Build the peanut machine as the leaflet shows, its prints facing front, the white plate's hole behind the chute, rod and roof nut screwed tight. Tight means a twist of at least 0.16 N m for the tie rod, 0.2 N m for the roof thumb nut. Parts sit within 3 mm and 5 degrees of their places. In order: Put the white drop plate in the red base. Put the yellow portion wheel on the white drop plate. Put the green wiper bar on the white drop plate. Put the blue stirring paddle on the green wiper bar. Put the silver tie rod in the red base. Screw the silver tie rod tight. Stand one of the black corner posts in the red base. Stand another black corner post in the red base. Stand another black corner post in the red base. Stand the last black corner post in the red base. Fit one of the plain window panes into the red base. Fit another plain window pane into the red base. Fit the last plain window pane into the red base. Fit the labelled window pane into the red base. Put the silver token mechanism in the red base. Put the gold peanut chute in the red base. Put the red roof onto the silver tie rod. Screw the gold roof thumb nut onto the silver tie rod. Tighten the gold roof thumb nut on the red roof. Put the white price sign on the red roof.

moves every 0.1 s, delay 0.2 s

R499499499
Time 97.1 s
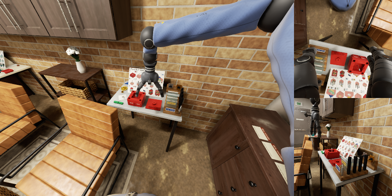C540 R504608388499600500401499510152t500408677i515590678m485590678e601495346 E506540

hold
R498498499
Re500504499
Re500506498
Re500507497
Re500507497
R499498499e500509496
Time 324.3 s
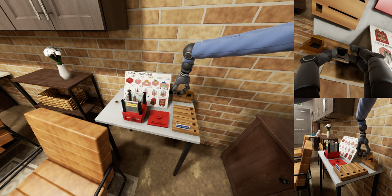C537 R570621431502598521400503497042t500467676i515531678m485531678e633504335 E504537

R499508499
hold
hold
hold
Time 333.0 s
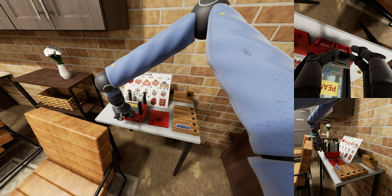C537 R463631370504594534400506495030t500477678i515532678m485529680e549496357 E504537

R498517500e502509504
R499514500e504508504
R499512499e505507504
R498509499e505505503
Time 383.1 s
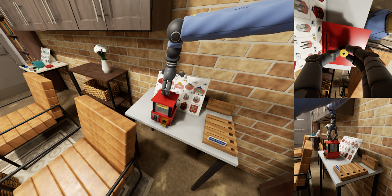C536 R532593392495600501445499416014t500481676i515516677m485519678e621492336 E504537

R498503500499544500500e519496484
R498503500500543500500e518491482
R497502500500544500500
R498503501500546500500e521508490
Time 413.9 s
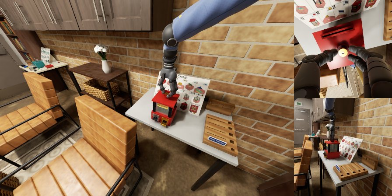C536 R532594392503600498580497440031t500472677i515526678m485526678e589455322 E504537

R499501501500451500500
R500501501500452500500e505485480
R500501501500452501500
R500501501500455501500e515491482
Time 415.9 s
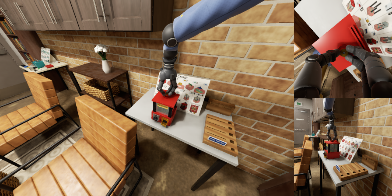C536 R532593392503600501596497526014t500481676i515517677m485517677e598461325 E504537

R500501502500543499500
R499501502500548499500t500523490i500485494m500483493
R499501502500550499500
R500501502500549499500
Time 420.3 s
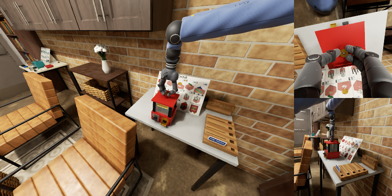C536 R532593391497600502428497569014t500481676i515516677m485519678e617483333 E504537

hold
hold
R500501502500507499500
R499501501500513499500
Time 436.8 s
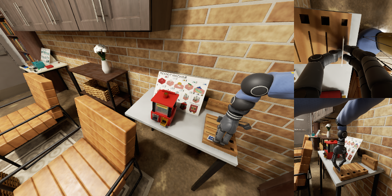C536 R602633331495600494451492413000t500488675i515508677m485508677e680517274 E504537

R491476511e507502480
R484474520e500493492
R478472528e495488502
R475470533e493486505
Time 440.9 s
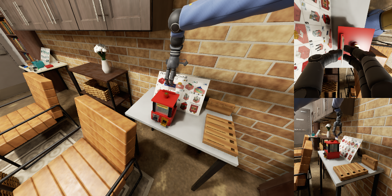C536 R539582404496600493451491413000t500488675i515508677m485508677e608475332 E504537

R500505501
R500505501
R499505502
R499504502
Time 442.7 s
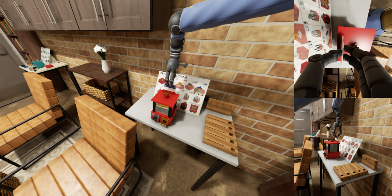C536 R539585404495600494452492412000t500488675i515508677m485508677e610477332 E504537

R499505502
R499506502
hold
hold
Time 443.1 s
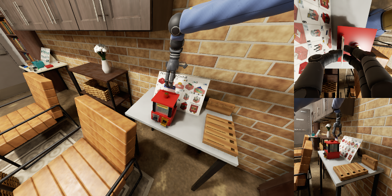C536 R539585404495600494452492412000t500488675i515508677m485508677e610477333 E504537

R500504502
R500503502
hold
R500503503
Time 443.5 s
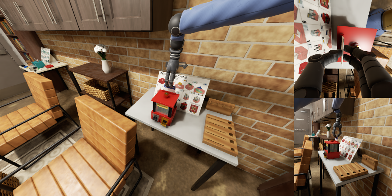C536 R539585404495600494452492412000t500488675i515508677m485508677e611477333 E504537

hold
hold
hold
R498503500
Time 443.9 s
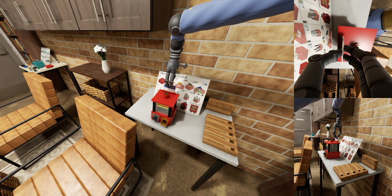C536 R539585405495600494452492412000t500488675i515508677m485508677e610477333 E504537

hold
R499503500
R499503500
hold
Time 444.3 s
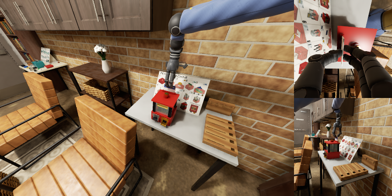C536 R539585404495600494452492412000t500488675i515508677m485508677e610477333 E504537

R500503502
R500503503
R500505503
R499506502
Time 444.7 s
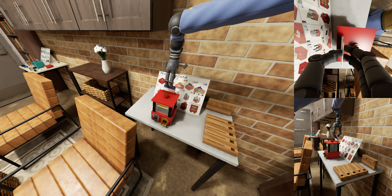C536 R539585404495600494452492412000t500488675i515508677m485508677e611477333 E504537

R499506502
hold
hold
R500504502
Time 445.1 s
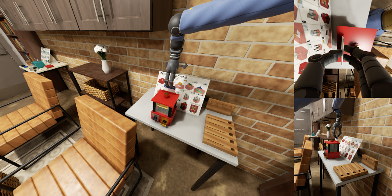C536 R539585404495600494452492412000t500488675i515508677m485508677e611478333 E504537

R500503502
R499501502
R499499501
R499498501
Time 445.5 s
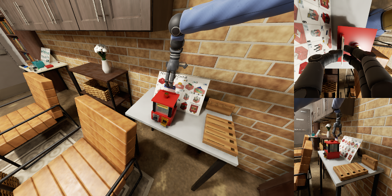C536 R539585404495600494452492412000t500488675i515508677m485508677e610477333 E504537

R499498501
R498499501
R498500501
hold
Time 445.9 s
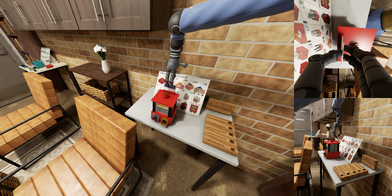C536 R539584404495600494452492413000t500488675i515508677m485508677e610477332 E504537

hold
hold
hold
hold
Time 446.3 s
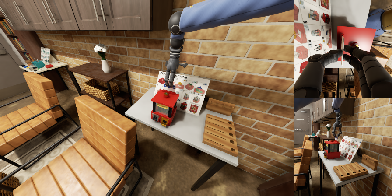C536 R539584404495600494452492412000t500488675i515508677m485508677e610477332 E504537

R500503502
R500504502499501500500
R499505502
R499505502
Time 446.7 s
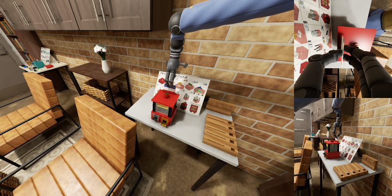C536 R539585404495600493451492413000t500488675i515508677m485508677e610477332 E504537

R499505502e519500489
R499505502
hold
hold
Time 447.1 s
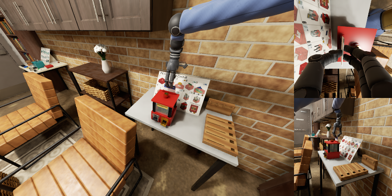C536 R539586404495600493452492413000t500488675i515508677m485508677e610477333 E504537

R500505502
hold
hold
hold
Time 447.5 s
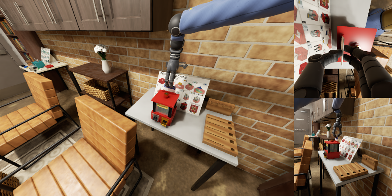C536 R539586405495600493452492413000t500488675i515509677m485508677e610477333 E504537

R500504502
hold
R500504503
hold
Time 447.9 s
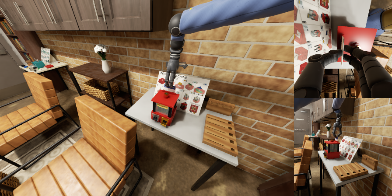C536 R540585405495600493452492413000t500488675i515509677m485508677e610477333 E504537

hold
R499504501
R499504500
R499504500
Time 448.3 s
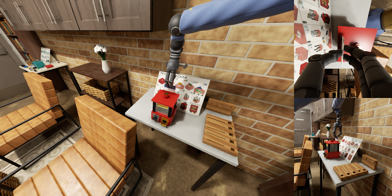C536 R540585405495600493452491413000t500488675i515509677m485508677e610477333 E504537

R498504500
hold
R499504500
R500504502
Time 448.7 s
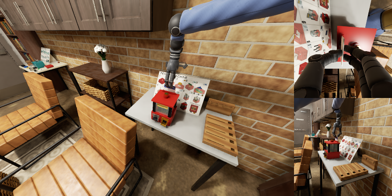C536 R539586404495600493452492413000t500488675i515509677m485508677e610477333 E504537

hold
R500505503
R500507502
hold
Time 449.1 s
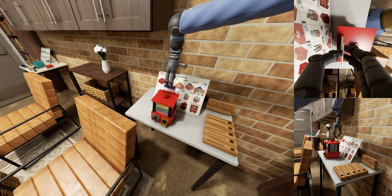C536 R539586404495600493452492413000t500489675i515509677m485508677e610477333 E504537

Rt500511496m500489496
hold
hold
R500505503
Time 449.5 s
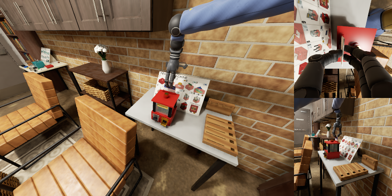C536 R539586405495600493452492413000t500489675i515509677m485508677e610477334 E504537

R500503502
R500501502
R500500501
R499498501
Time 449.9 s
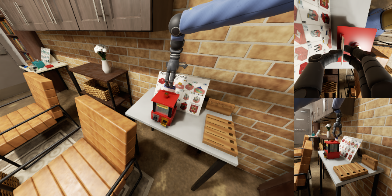C536 R540585405495600493452491413000t500488675i515509677m485508678e610477333 E504537

R499497501
hold
hold
hold
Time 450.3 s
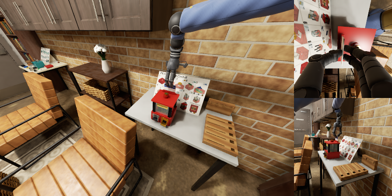C536 R539584404495600493451492413000t500488676i515509677m485508678e609476332 E504537

hold
R499502502
hold
hold
R500503502499499500500
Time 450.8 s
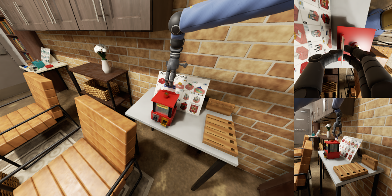C536 R539584404495600493451492413000t500488676i515509677m485508678e610476332 E504537

R499504502498498501500
R499505502
R499505502499500500500
R499505501
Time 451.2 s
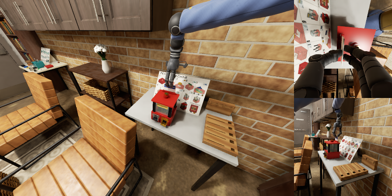C536 R539585404494599491453490412000t500488676i515509677m485508678e610477333 E504537

R499505501
hold
R499502502
hold
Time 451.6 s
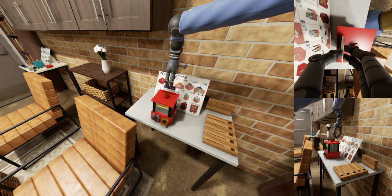C536 R539586404494599491453489412000t500488676i515509677m485508678e610478333 E504537

hold
R499504502
R499507502
R500508502
R501508501
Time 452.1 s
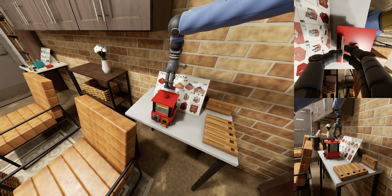C536 R539587404494599491453489412000t500488675i515509677m485508678e610478334 E504537

R501507501
hold
R499503502
hold
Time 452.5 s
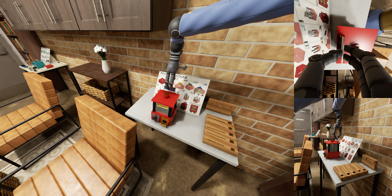C536 R539589404494599491453489412000t500488676i515509677m485508678e610479334 E504537

Rt500509496i500493497m500492496
Rt500503499i500498499m500497499
Rt500499500i500501500m500501500
Rt500498500i500502500m500502500
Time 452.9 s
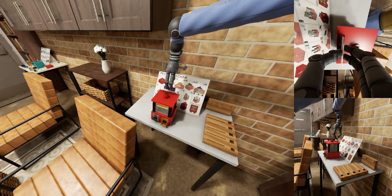C536 R539589404494599491453489412000t500488676i515510678m485509678e610479334 E504537

Rt500497500i500503500m500503500
Rt500496500i500504500m500504500
R499500502t500487500i500513500m500514500
R499489501t500480500i500520500m500521500
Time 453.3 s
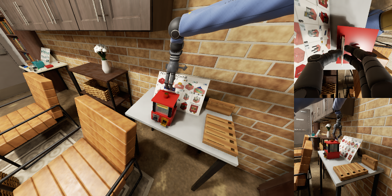C536 R539589404494599491453489412005t500485676i515513678m485512678e610479334 E504537

R499477500t500474501i500525501m500524501
R497468496t500473500i500528500m500528500e517482476
R496467489t500473500i500528500m500528500e519481472
R494475474t500481500i500522500m500523500e528485468
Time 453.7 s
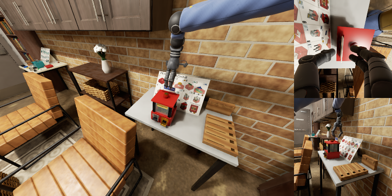C536 R539580403494599491453489412059t500457677i515539678m485538679e608474330 E504537

R492486459e532481461
R492490455e534482460
R492492457m500502499e537491464
R493494463
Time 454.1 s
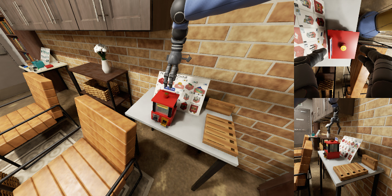C536 R537571387495600492453490412099t500439677i515560678m485560679e613465321 E504537

R495495471
R496497479
R497498485
R498500493499500500500
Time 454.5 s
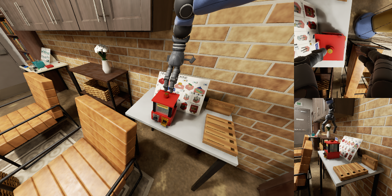C536 R535568373495600492453490412099t500438677i515560678m485561678e619463315 E504537

R498501499
hold
hold
hold
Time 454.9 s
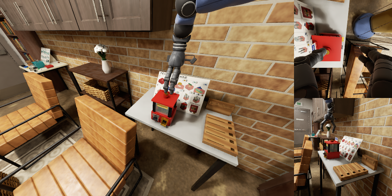C536 R534567370494599491453490412100t500438677i515560678m485561678e619463314 E504537

hold
hold
hold
hold
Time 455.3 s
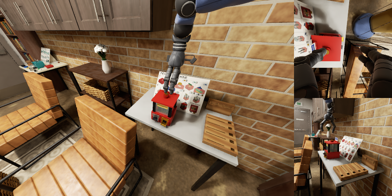C536 R534567370494599491453490412100t500438677i515560678m485561678e619463314 E504537

hold
hold
hold
hold
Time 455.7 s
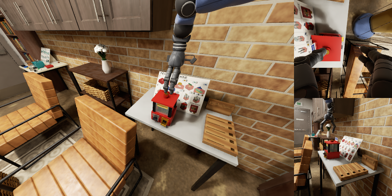C536 R534567370494599491453490412100t500438677i515560678m485561678e619463314 E504537

hold
hold
hold
hold
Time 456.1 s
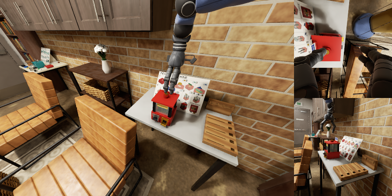C536 R534567370494599491453490412100t500438677i515560678m485561678e619463314 E504537

done
